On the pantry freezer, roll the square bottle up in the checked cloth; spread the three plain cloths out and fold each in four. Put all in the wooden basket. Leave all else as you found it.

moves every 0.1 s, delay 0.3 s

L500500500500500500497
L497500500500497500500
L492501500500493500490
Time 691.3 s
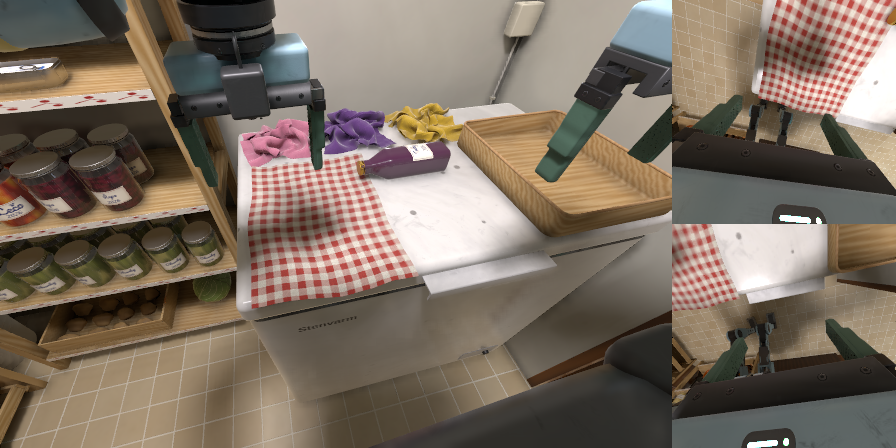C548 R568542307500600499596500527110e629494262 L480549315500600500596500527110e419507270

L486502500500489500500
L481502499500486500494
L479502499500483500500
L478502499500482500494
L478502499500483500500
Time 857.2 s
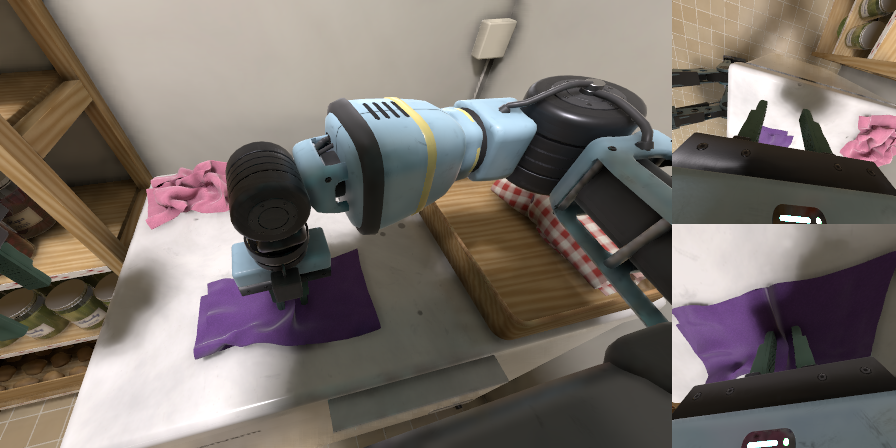C548 R485596297500600500596500528023e560537316 L421567281501600500473500596046e368520225

R499504499500500501500
R499504499500500500495
hold
R500504500499500500497
hold
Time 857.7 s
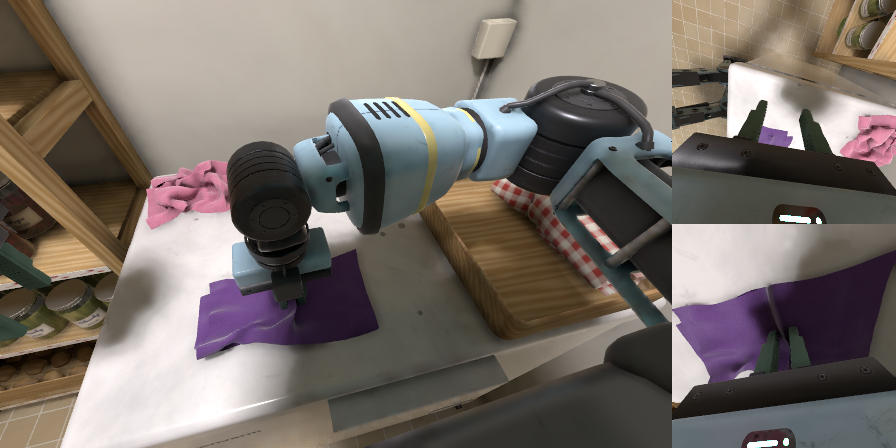C548 R485596297500600500596500528016e560537316 L421567281501600500473500596046e368520225

R500504500500500501497
hold
R501505500
hold
hold
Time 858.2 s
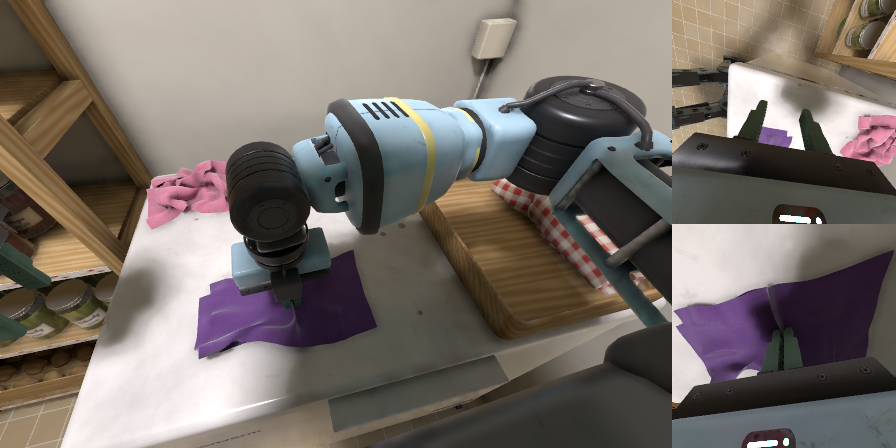C548 R485596297500600500596500528004e560537316 L421567281501600500473500596046e368520225

R501504500
hold
hold
hold
R501505500
hold
hold
R501504500
hold
hold
hold
R501505500
hold
hold
R501504500
hold
hold
hold
R501505500
hold
hold
R501504500
hold
hold
R501505500
hold
hold
R501504500
hold
hold
hold
R501505500
hold
hold
R501504500
hold
hold
hold
R501505500
hold
hold
R501504500
hold
hold
hold
R501505500
hold
hold
R501504500
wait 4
R501504500499500499500
hold
hold
R501503500
R501501500
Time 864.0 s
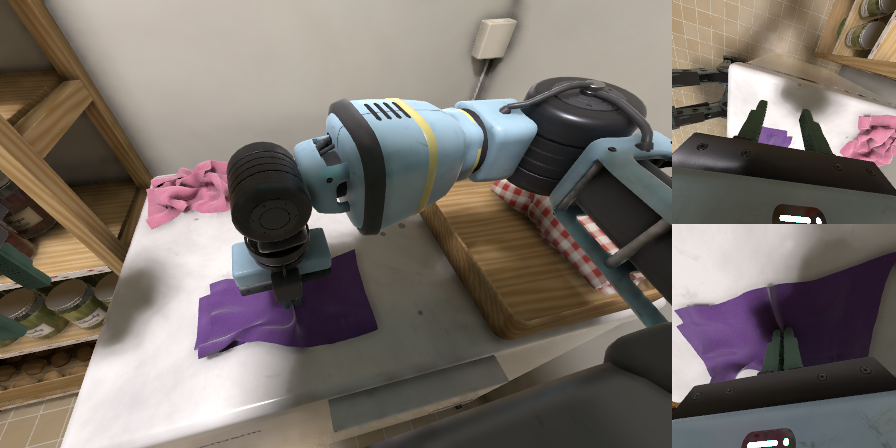C548 R485596296500600500596500528003e560537316 L421567281501600500473500596046e368520225

R501498500
R500494500
R500490500
R500487500
R500485500
R500483500
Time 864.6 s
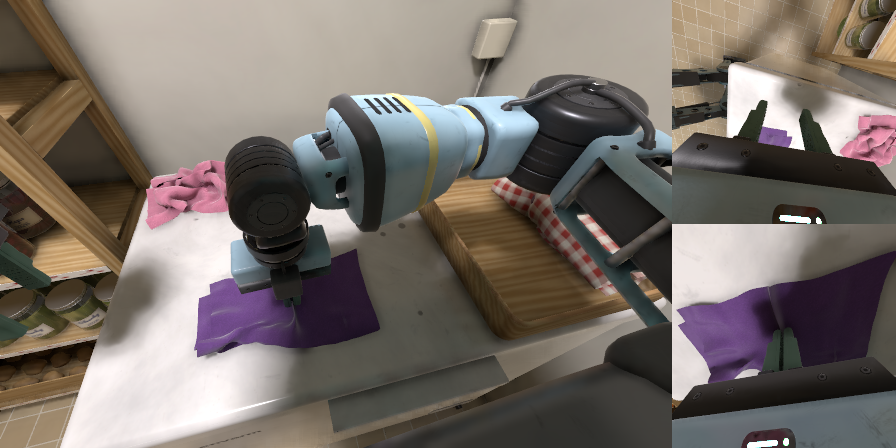C548 R485594296500600499596500528002e560537316 L421567281501600500473500596046e368520225

R500483500
R500485500
R499487500
R499491500
R500495500
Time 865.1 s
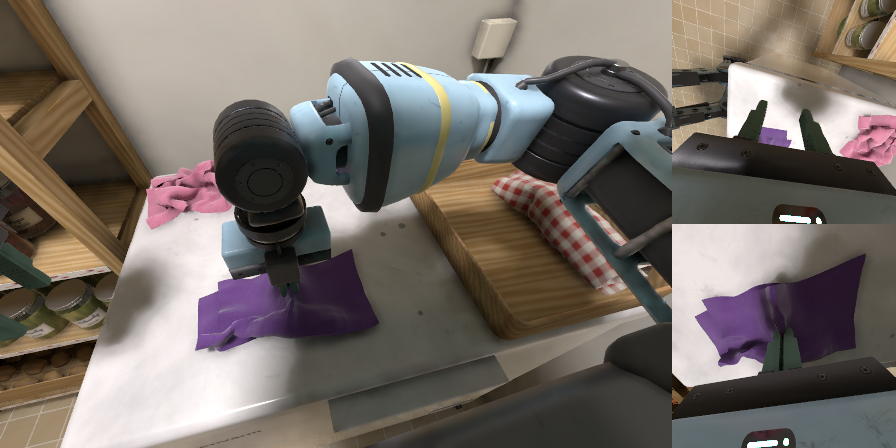C548 R485587296500600499596500528002e560533315 L421567281501600500473500596046e368520225

hold
R500499500
hold
hold
hold
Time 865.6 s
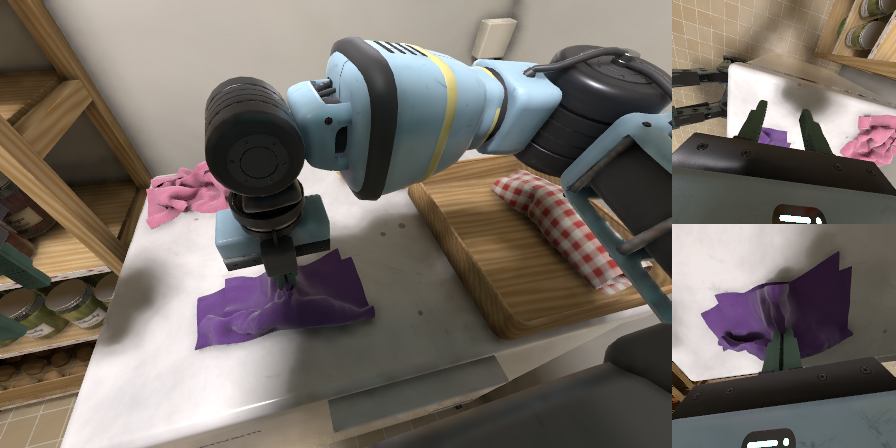C548 R485583296500600499596500528002e560531315 L421567281501600500473500596046e368520225

hold
R499502503
R499505507
R498508510500499500500
R497510511
R497511510e498502500
R497512509501500501500
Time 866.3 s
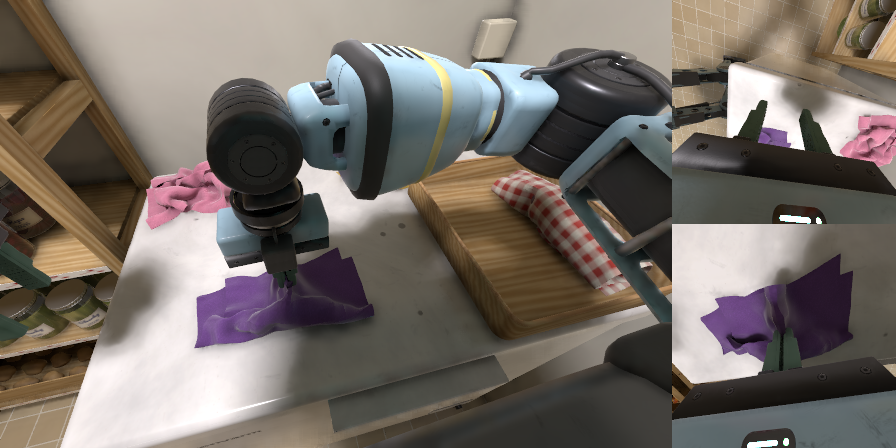C548 R484584298500600500596500528002e560531315 L421567281501600500473500596046e368520225

R497513509
R499514508500500500500
R499513506
R498512505
R499510503
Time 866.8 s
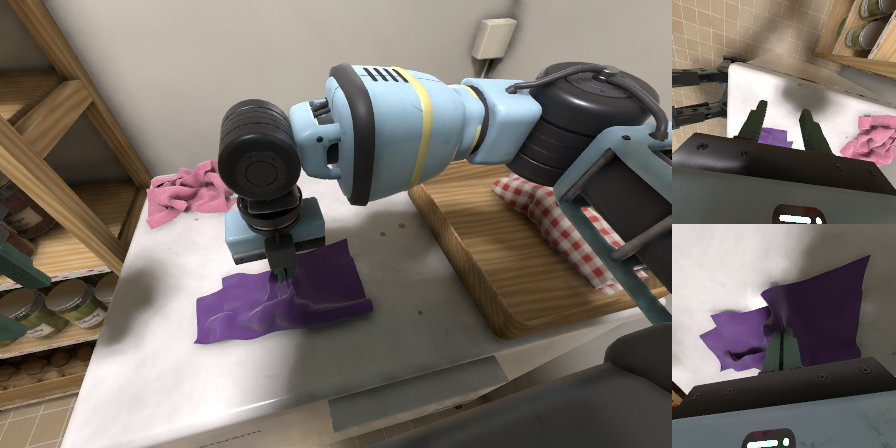C548 R483590304500600500596500529002e560534315 L421567281501600500473500596046e368520225

R500507502
hold
hold
R500500500
hold
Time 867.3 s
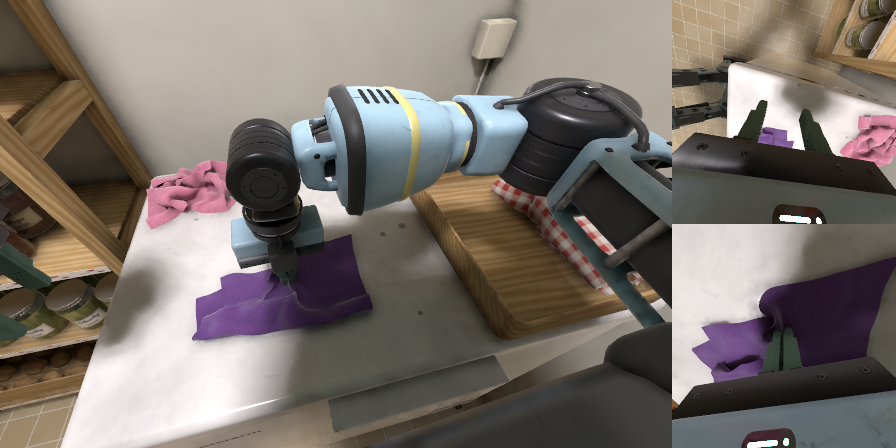C548 R482596306500600500596500529002e559538316 L421567281501600500473500596046e368520225

R500500500500500500514
R500501500
R499501500500501500520
hold
R500500499500500500510
hold
R500500500500500500510
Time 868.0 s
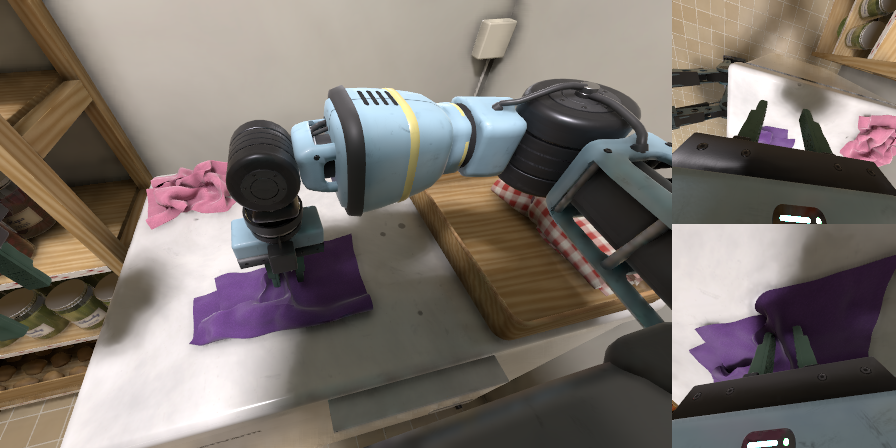C548 R482596306500600500596500528026e559538316 L421567281501600500473500596046e368520225

hold
R500500500500500500510
hold
hold
hold
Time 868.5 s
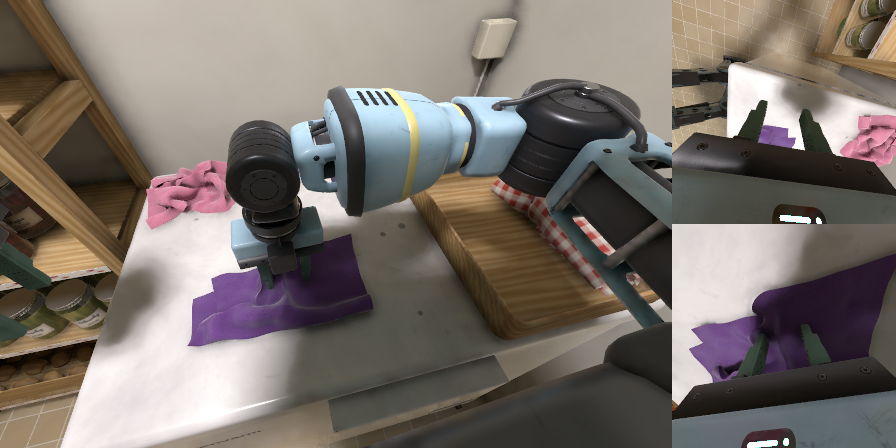C548 R482596306500600500596500528052e559538316 L421567281501600500473500596046e368520225

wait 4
R500493500
R500485500500500500497
R502477502
R505473504
R511474508500501500497
R516478512500501500494e515485499
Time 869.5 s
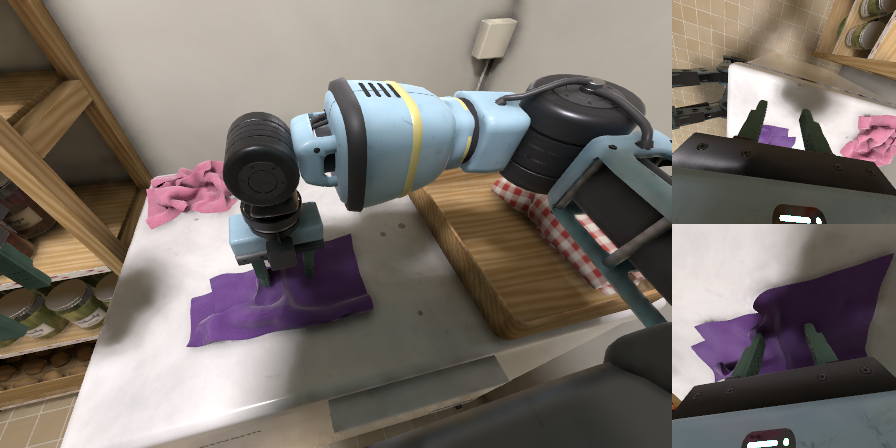C548 R482593305500600500596500528053e559536315 L421567281501600500473500596046e368520225

R520481514
R522484514500501499500
R524486515
R525488515
R526490514
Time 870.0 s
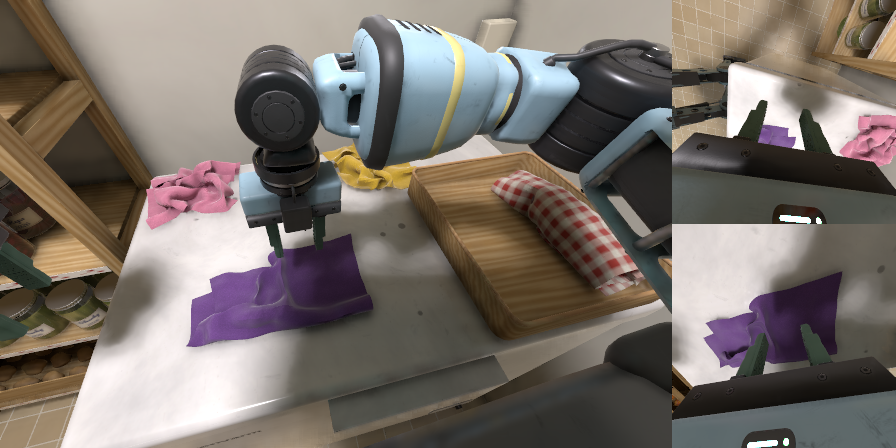C548 R489580311500600500596500527047e567529315 L421567281501600500473500596046e368520225

R526492514
R527494514
R527495513
R526496511e524498494
R523497510
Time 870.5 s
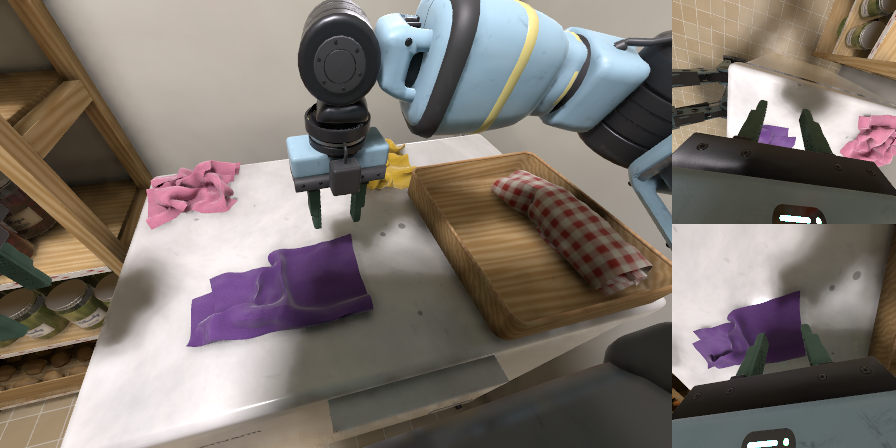C548 R501574318500600500596500527047e579528314 L421567281501600500473500596046e368520225

R517498508
R512499506500500500500
R506499503
R502500501
hold
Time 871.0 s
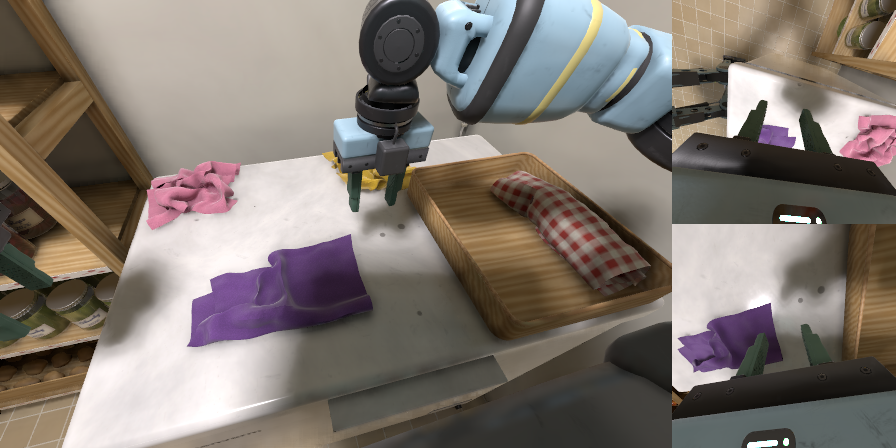C548 R515572325501600500596500527047e591528311 L421567281501600500473500596046e368520225

hold
R498501500 L504502503500505500500
R497502500 L509503506500509500500
R496503500 L514505509500513500500
R495503500 L517506511500516500500
R494504500500499500500 L518507511500517500500
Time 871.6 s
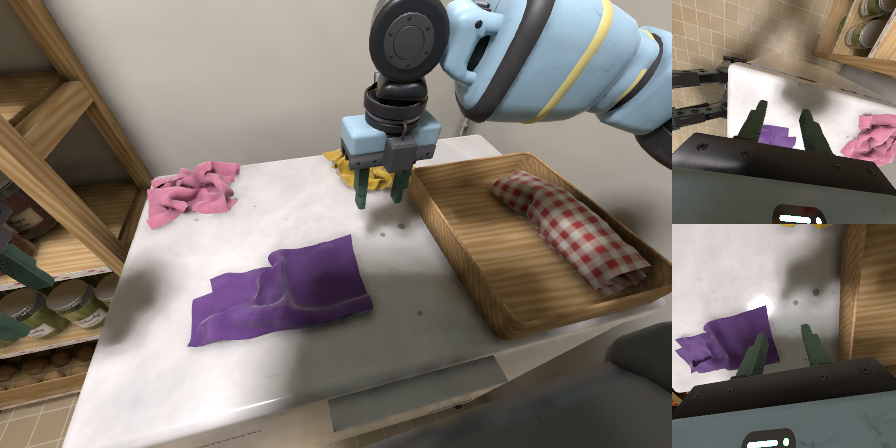C548 R517572326500600500596500527047e592528311 L421567281501600500476500597046e369520226

R494504500 L518507511500517500500
R494503499 L517506511500518500500
R495503499 L517506510500518500500
R495504500 L516507509500517500500e510500516
R495504500500499500497 L515507510500517500500e510499515
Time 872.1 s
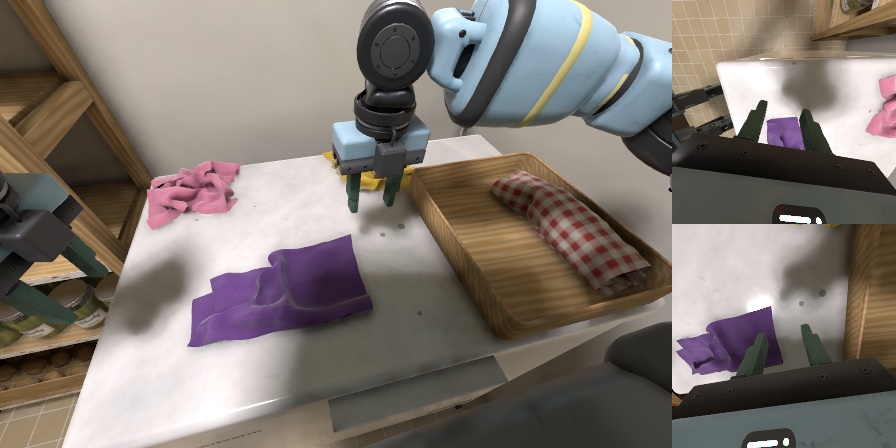C548 R514574326500600500596500528047e590529312 L430571287500600499504501600046e373521236

R495504500 L515506510500517500500
R495504500 L515505509501518500500
R495504500 L513506508501518500500
R495504499 L512506508500517500497
R495504499500499501500 L512506507500517500497
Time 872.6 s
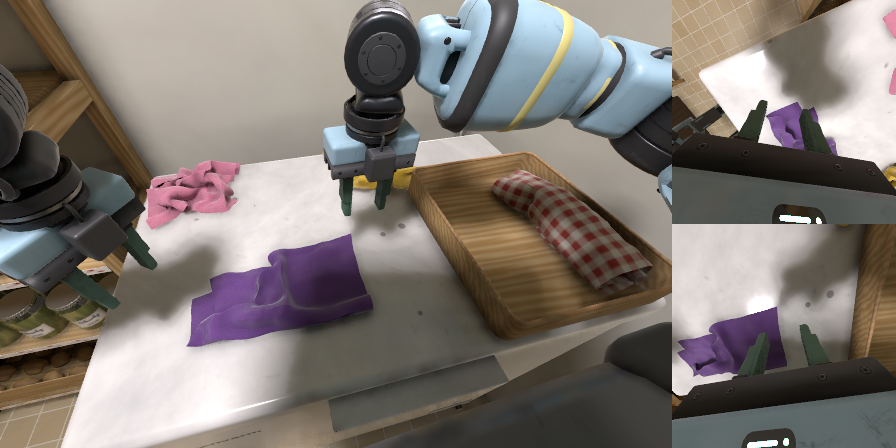C548 R511575325500600500596500529044e587530313 L439574292500600499537501593046e379521245

R496504500 L512505507500517500500
R496504500 L510505507500517500500
R495504500 L510506506500517500500e508501509
R494505499 L511507507500517500500
R493508499500499500500 L514509509500517500500
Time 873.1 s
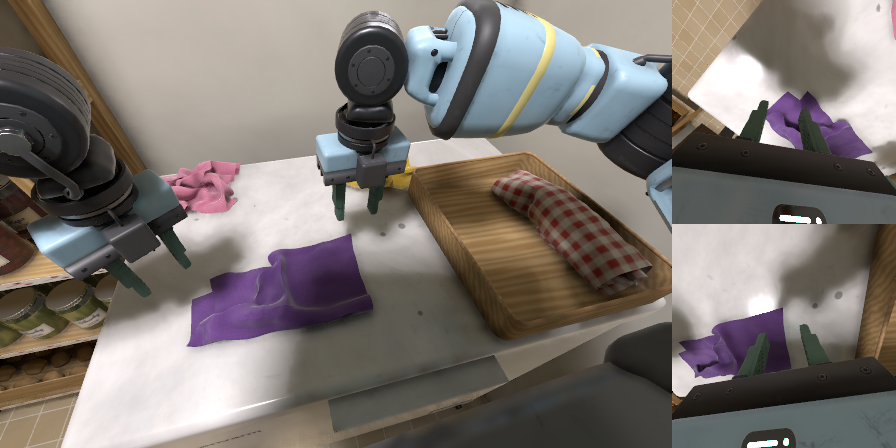C548 R508577325500600500596500529044e585531313 L446577297500600500566500575043e384523252

R490512499e492503502 L518512512500517499500
R488514498e490501502 L520515513500517499500
R488515499e491504502 L518515511500517500500
R491516499e492508502 L514515509500516500500
R495518499 L507517505500512500500
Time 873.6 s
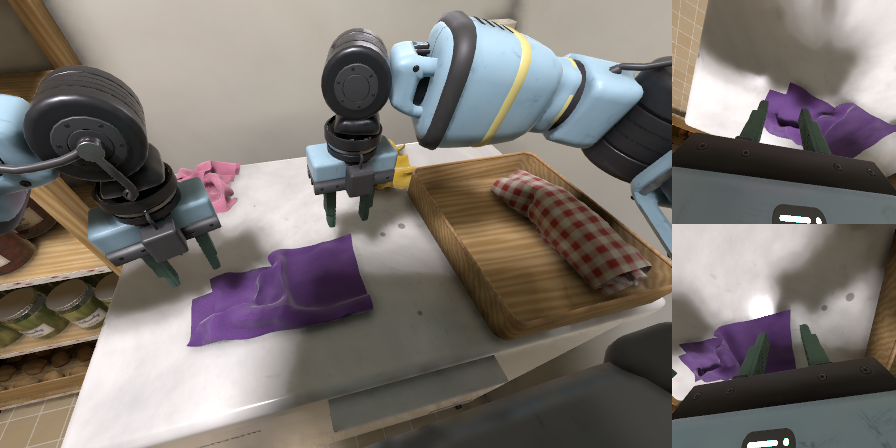C548 R505581325500600500595500530044e582533314 L452581301500600500585501553043e389525259

R498519499 L502519501501507500500
R499517500 L500517500
R500513500 L500513500
R500508500 L500507500
hold
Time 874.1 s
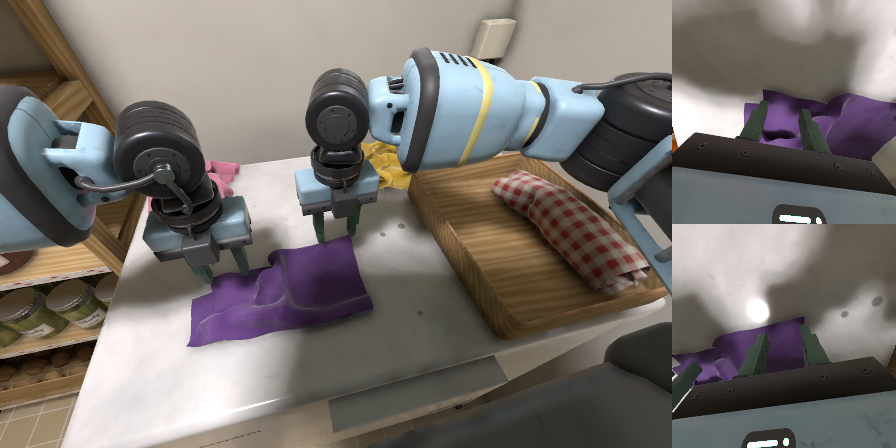C548 R501591324500600500595500530044e578537315 L459591305500600500596500526043e395531264

hold
hold
R500501500 L500502500
R500503500 L500503500
R500504500 L500504500
R500503500 L500504500
